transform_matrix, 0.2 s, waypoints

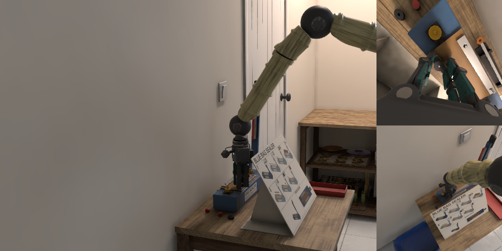R 741 -605 100, 0 0 -100, -13 -99 0, 30. Base. Camera 1432 1053 691, -27 -94 -19, -96 28 -3
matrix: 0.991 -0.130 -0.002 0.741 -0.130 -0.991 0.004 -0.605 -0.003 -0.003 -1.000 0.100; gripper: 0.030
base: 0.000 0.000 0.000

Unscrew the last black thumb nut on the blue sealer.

matrix: 0.992 -0.130 -0.001 0.741 -0.130 -0.992 0.003 -0.606 -0.001 -0.003 -1.000 0.100; gripper: 0.016
